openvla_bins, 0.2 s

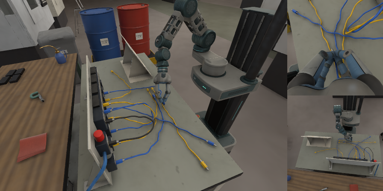R 113 23 838, 0 100 3, -65 -2 76, 0, tips 0 -5 159, 11 0 160, 0 9 160, -19 0 157. Base. Camera 632, -6 -76 -65

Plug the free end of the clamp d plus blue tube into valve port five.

141 126 131 128 117 117 0 128 128 128 128 128 128 128 128 128 128 128 128 128 128 128
